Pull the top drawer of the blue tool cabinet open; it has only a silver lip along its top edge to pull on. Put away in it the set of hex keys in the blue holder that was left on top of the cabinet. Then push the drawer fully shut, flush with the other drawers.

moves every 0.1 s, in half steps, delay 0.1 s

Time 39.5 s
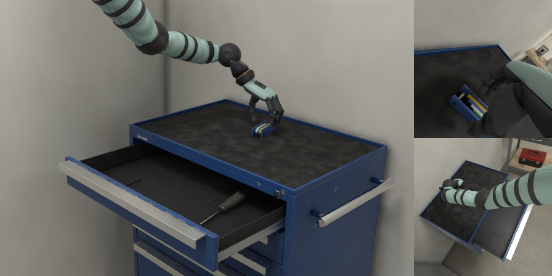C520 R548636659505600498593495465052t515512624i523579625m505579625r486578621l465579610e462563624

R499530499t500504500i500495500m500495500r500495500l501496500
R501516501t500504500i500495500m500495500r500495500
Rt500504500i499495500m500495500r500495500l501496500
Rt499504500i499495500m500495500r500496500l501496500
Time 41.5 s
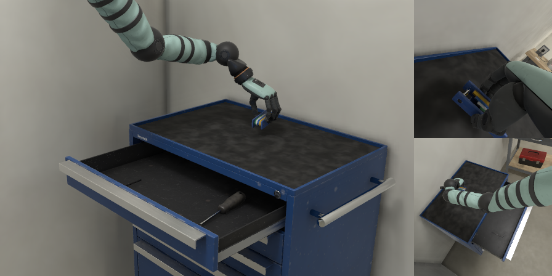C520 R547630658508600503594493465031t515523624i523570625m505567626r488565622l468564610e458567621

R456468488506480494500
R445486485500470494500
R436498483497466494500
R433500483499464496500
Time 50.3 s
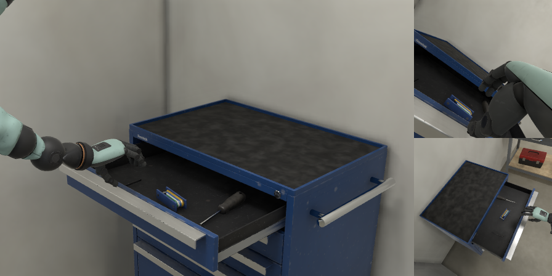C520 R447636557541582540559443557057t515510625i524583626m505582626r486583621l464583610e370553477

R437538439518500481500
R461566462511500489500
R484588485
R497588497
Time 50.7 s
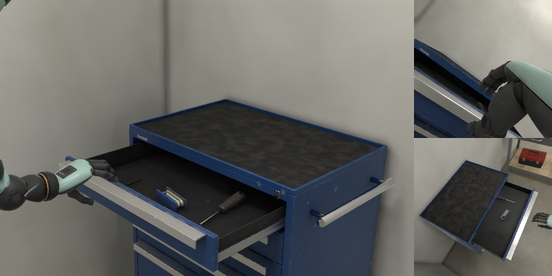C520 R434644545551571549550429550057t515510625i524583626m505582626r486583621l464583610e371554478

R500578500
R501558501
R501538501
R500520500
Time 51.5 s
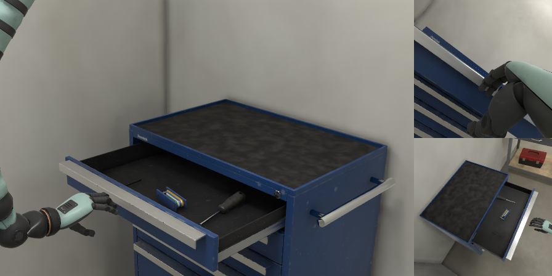C520 R434663545551571549550429549057t515510625i524583626m505582626r486583621l464583610e381568487

R523500522
R530500529
R530500529
R533498532
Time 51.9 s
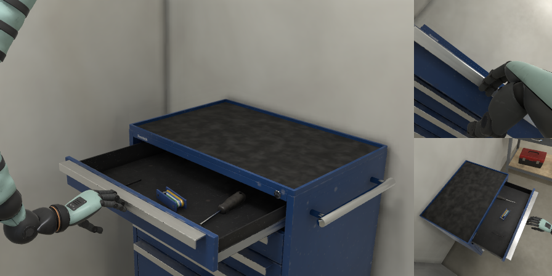C520 R439663549551571549550429550056t515510625i524582625m505581625r486583621l464583610e382570488

R544500543m500503500
R555500553m500504500
R562500560m500505500
R565498563
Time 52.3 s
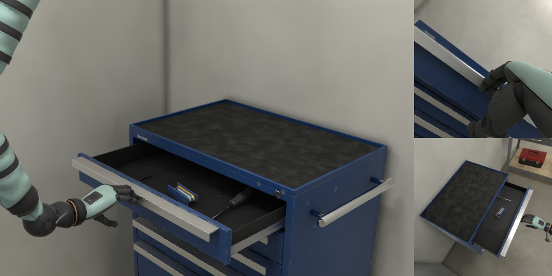C520 R449663559551570549550429549056t515510625i524582625m505580625r486583621l464583610e386574493

R566498564i500502500m500505501
R566498564m500506501
R566498564
R566498564m500506500
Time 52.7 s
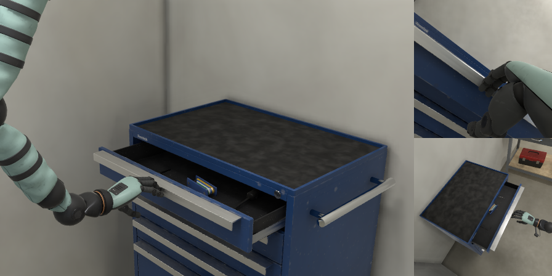C520 R461663571551571549550429549057t515510625i524583625m505581625r486583621l464583610e390578497

R565498563m500506500
R557498556m500506500
R547498549m500506500
R533498535
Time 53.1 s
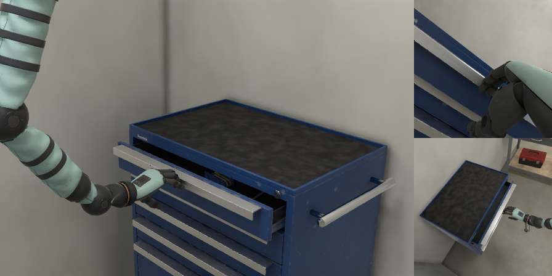C520 R474663583551571549550429549058t515510625i524583625m505582625r486583621l464583610e398583504

R524498524i500499500m500506501
R519498518i500499500
R519498518
R520498520m500504500
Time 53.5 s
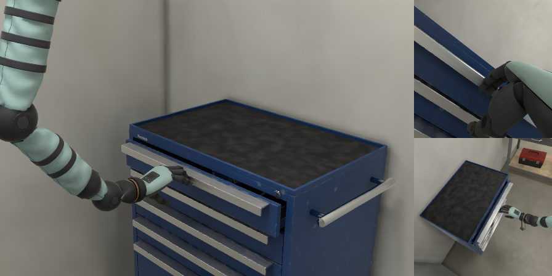C520 R478663587551571549550429549058t515510625i524583625m505584626r486583621l464583610e402585508

R520498520
R520498520
R519498518
R517500517
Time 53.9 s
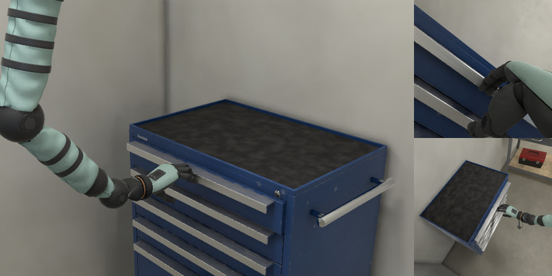C520 R482663591551570549550429549059t515510625i524583625m505585625r486583621l464583610e404586511

R513502513m500498500
R509500508m500497500
hold
hold
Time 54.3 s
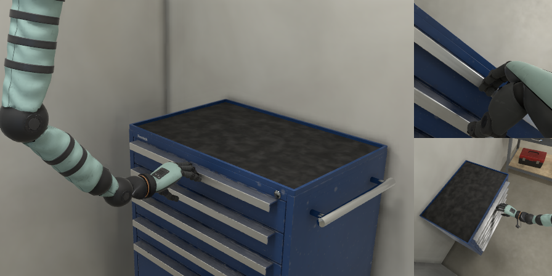C520 R484663593551570550550429549057t515510625i524583625m505582625r486583621l464583610e406587512

hold
R493498496t500497500i500504500m500506501r500504500l499504500
R481494485t500493500i501509500m500511501r499507500
R466490467t500490500i501510500m500513500r499510500l499505499
R457484458t500489500i501510500m500510499r499510500l498509497
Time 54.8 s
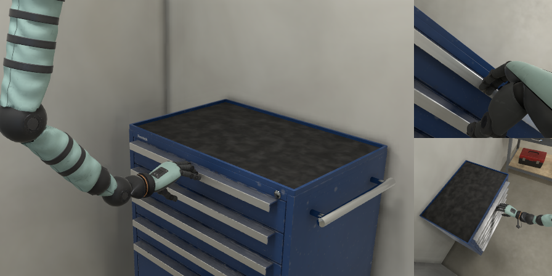C520 R482662592551570550550429549065t515507625i524587626m505588626r486587621l464587610e404586510

R454482455t500489500i501510500m500509500r499510500l498510496
R454482455m500506500r499508500l498508497
R456484457
R460486461
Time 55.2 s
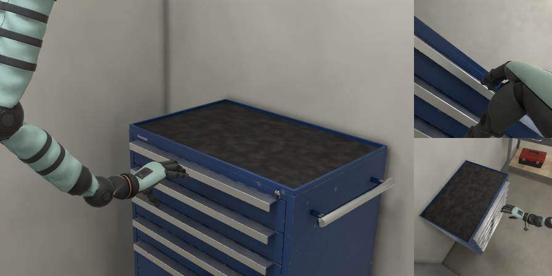C520 R471658580551571549550429550093t514493625i525601626m505601626r484601622l461597606e393580500

R470488471
R478492479
R490496490
hold
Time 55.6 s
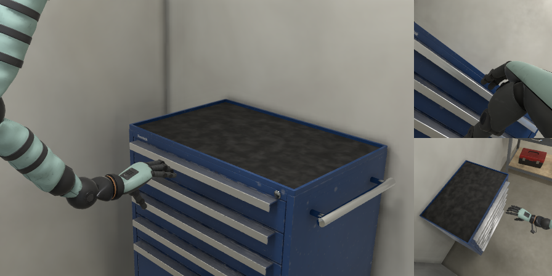C520 R465656575551571549550429550093t515493625i525601626m505601625r484602622l461598605e389577496

hold
R500500500
hold
hold
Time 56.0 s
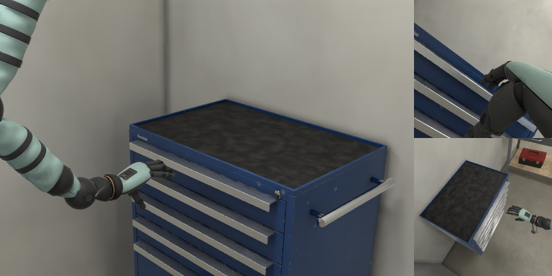C520 R465656574551571549550429550093t515493625i525601626m505601625r484602622l461598605e389577496

hold
hold
hold
hold
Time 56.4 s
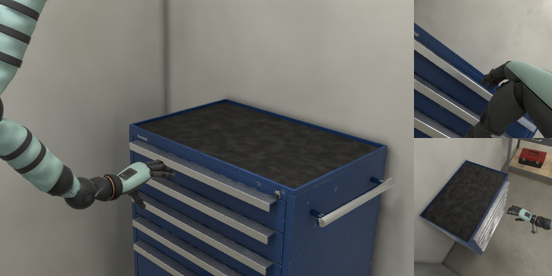C520 R465656574551571549550429550093t515493625i525601626m505601625r484602622l461598605e389577496

hold
hold
hold
hold
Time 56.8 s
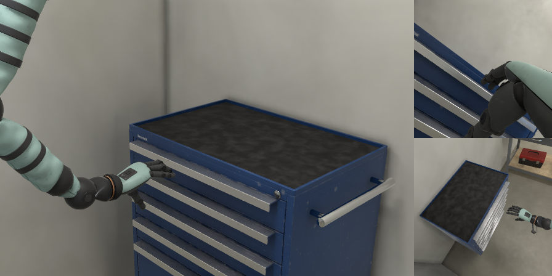C520 R465656574551571549550429550093t515493625i525601626m505601625r484602622l461598605e389577496

done
